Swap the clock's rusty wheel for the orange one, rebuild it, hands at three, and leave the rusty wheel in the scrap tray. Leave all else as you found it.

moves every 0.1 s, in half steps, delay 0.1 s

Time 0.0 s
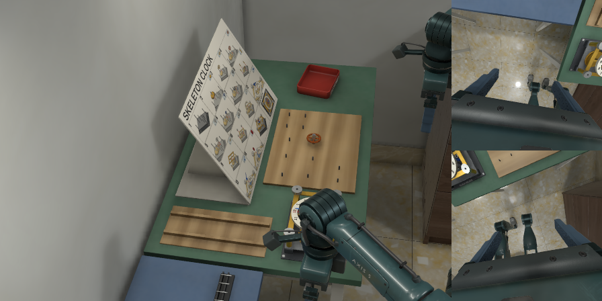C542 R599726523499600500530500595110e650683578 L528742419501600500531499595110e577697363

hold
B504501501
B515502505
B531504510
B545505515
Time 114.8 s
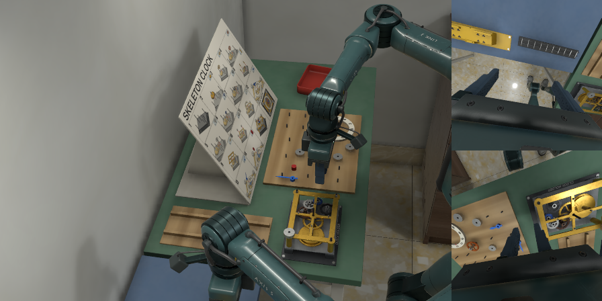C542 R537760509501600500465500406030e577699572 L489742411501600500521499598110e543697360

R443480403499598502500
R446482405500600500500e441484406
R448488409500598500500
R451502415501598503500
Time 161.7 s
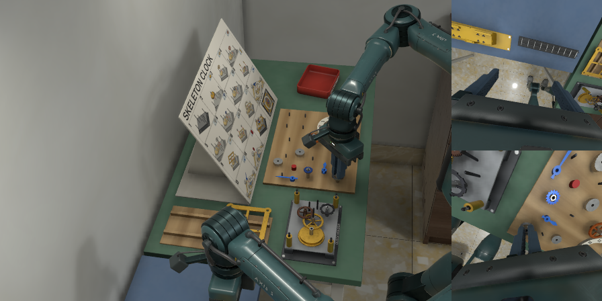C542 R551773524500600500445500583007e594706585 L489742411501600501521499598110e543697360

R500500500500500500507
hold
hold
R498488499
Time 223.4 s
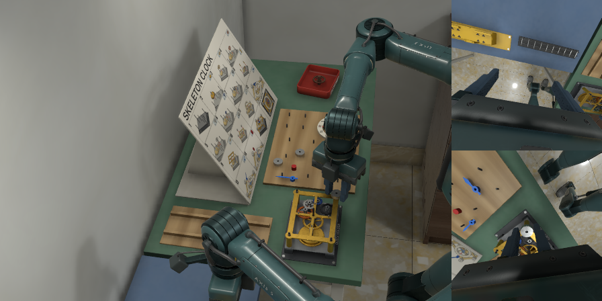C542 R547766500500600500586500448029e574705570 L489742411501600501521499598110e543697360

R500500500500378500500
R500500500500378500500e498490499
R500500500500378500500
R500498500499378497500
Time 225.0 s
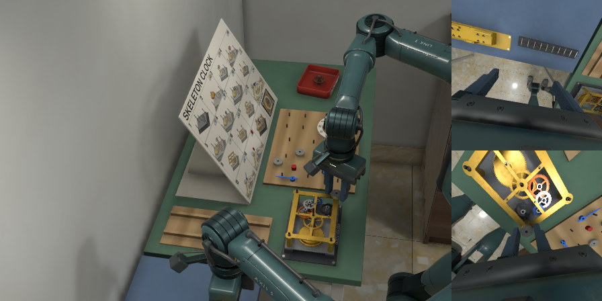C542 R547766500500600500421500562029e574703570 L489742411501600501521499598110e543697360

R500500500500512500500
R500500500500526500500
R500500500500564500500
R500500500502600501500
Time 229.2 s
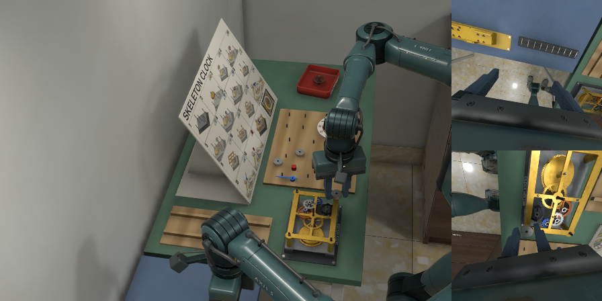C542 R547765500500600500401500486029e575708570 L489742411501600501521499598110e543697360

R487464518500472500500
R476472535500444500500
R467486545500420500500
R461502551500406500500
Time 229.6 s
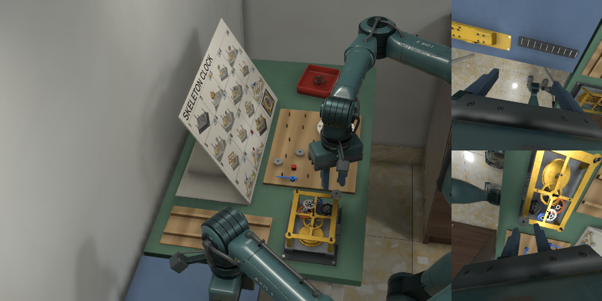C542 R544759504500600500406500466029e576705572 L489742411501600501521499598110e543697360

R457514558500400500500
R453518565500398500500e520498517
R450518568500398500500
R449516570500398500500
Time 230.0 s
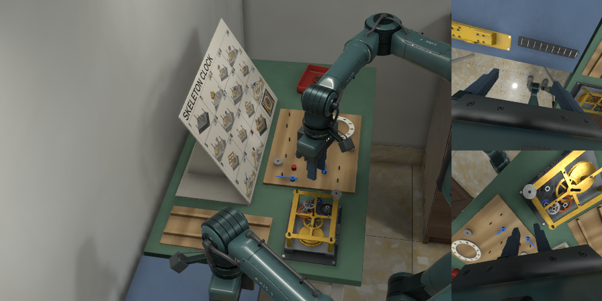C542 R533761518500600500459500409029e581705577 L489742411501600501521499598110e543697360

R450518568500400500500
R450518568500398500500
R453518565500398500500
R457520558500398500500
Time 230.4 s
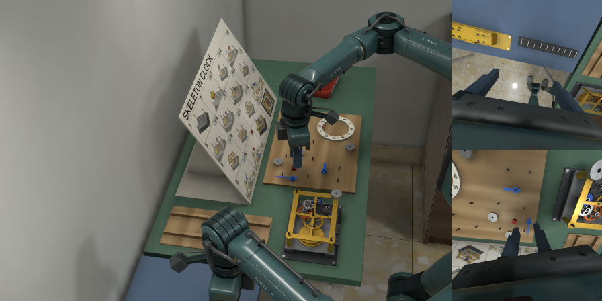C542 R522765532501600500531500405029e582707577 L489742411501600501521499598110e543697360

R462530549500398500500
R471538539499400502500
R483536523499416502500
R493528507500438500500
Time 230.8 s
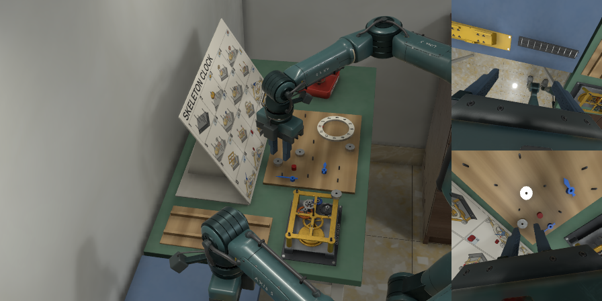C542 R515771541500600500582500443029e581709576 L489742411501600501521499598110e543697360

R497516501500464500500
R500506500
hold
hold
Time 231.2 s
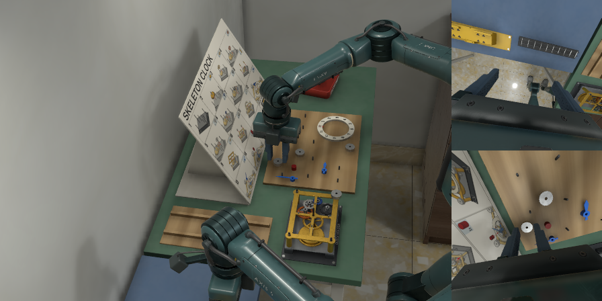C542 R514775542500600500595500470029e581711576 L489742411501600501521499598110e543697360

R500510500
R502520501
R502520501
R500512500
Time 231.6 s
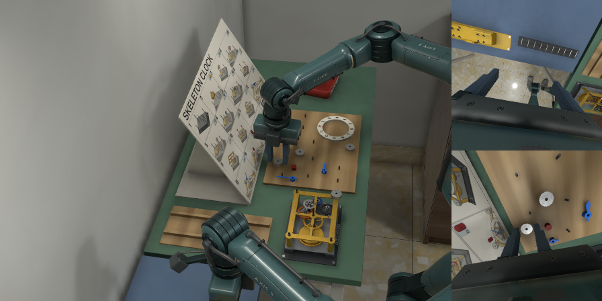C542 R515777542500600500595500469029e581712576 L489742411501600501521499598110e543697360

hold
R500502500
R500502500500500500471
hold
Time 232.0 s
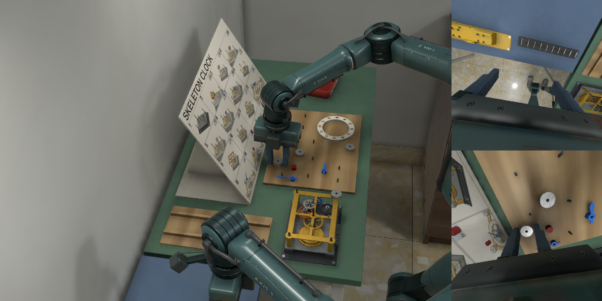C542 R515779542500600500595500469029e581712576 L489742411501600501521499598110e543697360

hold
hold
hold
hold
R500478500500474500500
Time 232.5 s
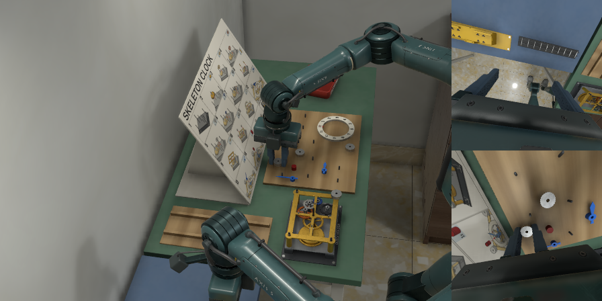C542 R515779542500600500595500469022e581712576 L489742411501600501521499598110e543697360

R500456496500446500500e502474504
R500438474500426500500e490464496
R501434446500414500500
R501444418500410500500
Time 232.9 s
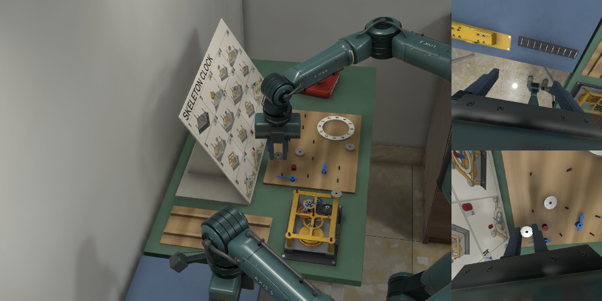C542 R515769539500600500599500511022e580706575 L489742411501600500521499598110e543697360

R503462405500410500500
R503478398498408499500
R502482395498408499500
R503484393500410500500
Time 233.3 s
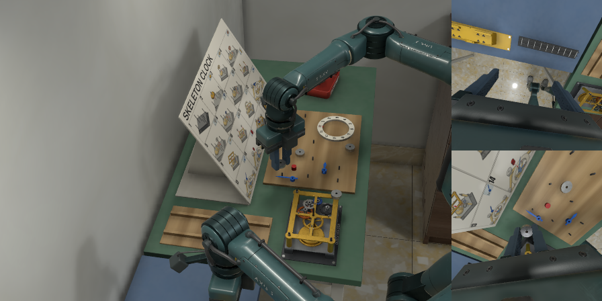C542 R516761518500600500571500571022e571704567 L489742411501600501521499598110e543697360

R501484392500410500500
R501484392500410500500
R502486395498410499500
R503486401498410499500
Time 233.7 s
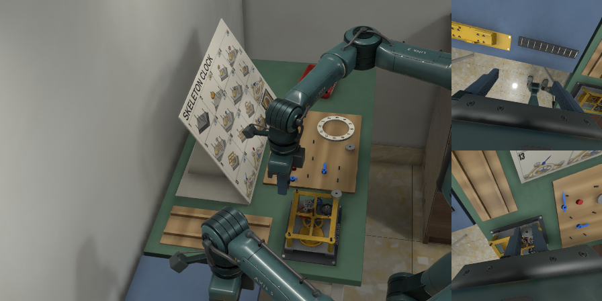C542 R516758498500600500520500598022e564703557 L489742411501600501521499598110e543697360

R503490405500408500500
R501504416499408502500
R501520430497412501500
R499530460498426499500
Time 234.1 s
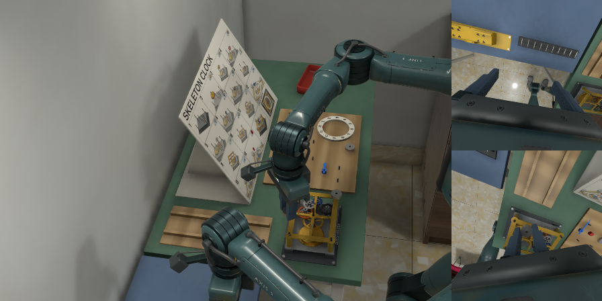C542 R517758476500600500447500585022e556704539 L489742411501600501521499598110e543697360

R500532486500444500500
R501520498500468500500
hold
R500500500
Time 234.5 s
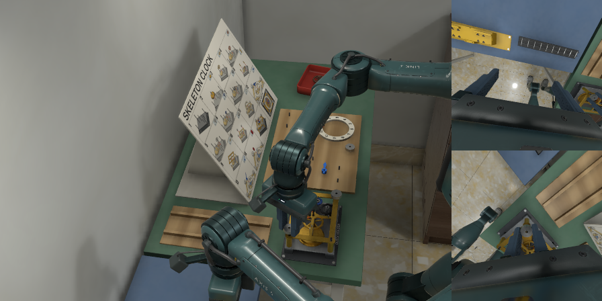C542 R518763472500600500421500562022e556706538 L489742411501600501521499598110e543697360

hold
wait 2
R500502500500498500500
R500506500
R500508500
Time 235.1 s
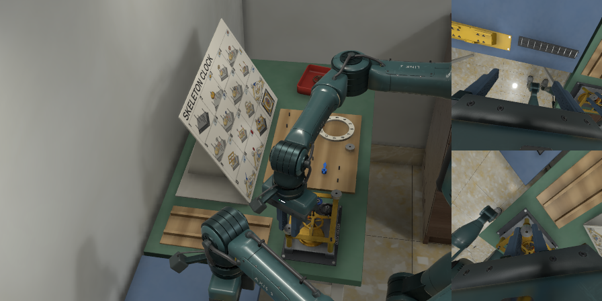C542 R518763472500600500421500561022e556706538 L489742411501600501521499598110e543697360

R500508500502500501500
R500508500
R500508500
R500508500
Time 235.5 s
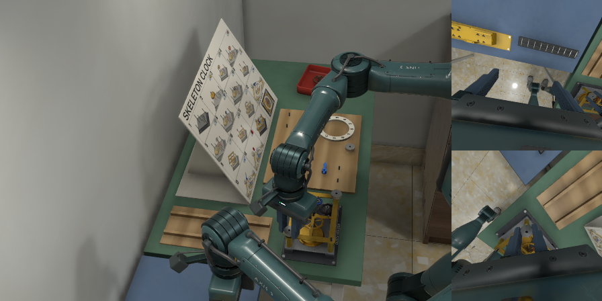C542 R518765472500600500421500561022e556707537 L489742411501600501521499598110e543697360

R500506500
hold
hold
R500504500500550500500
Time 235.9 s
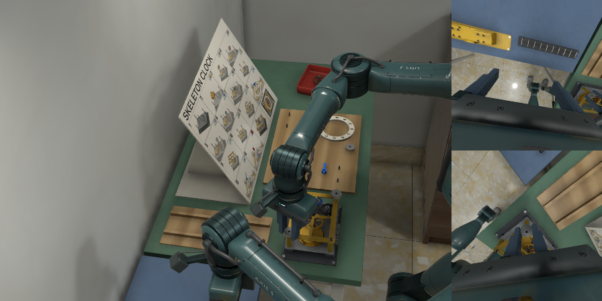C542 R518765472500600500421500561022e556707537 L489742411501600501521499598110e543697360

R500502500500600500500
R500502500500622500500
R500502500500622500500
R500502500502622501500
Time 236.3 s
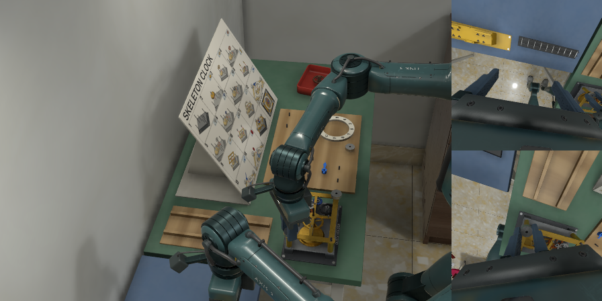C542 R518765472500600500477500597022e556707537 L489742411501600501521499598110e543697360

R500502500502622501500
R500502500502622501500
R500502500502622501500
R500502500502624501500
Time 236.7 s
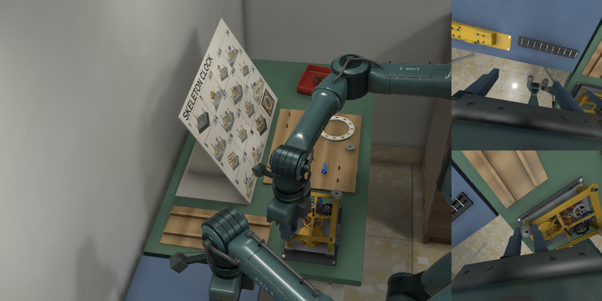C542 R518765472500600500562500579022e556708537 L489742411501600501521499598110e543697360

R500502500502624501500
R500502500502622501500
R499502502502622501500
R499502502500622500500
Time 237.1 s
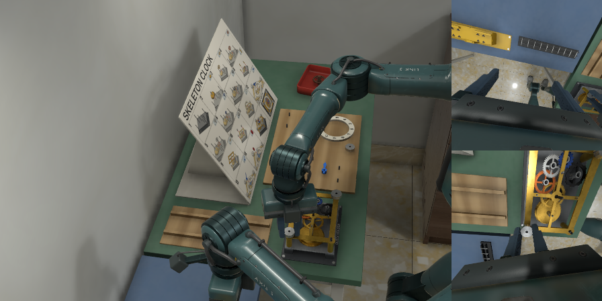C542 R518765472500600500599500489022e556709537 L489742411501600501521499598110e543697360

R499502502500622500500
R500502500502622501500e500496500
R500502500502622501500
R500502500502624501500
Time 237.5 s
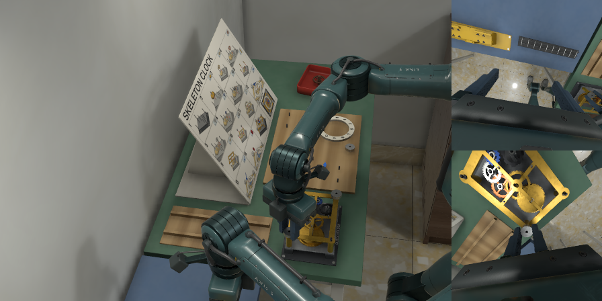C542 R518765472500600500553499415022e556709537 L489742411501600501521499598110e543697360

R500502500502622501500
R500502500502622501500
R500502500502622501500
R500502500502622501500
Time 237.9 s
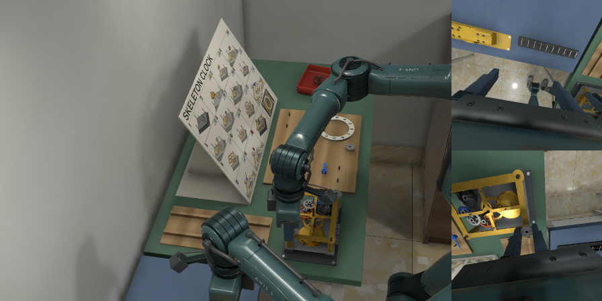C542 R518765472500600499467499406022e556710538 L489742411501600501521499598110e543697360

R500502500502622501500
R500502500502622501500
R500502500500622500500
R500502500500622500500
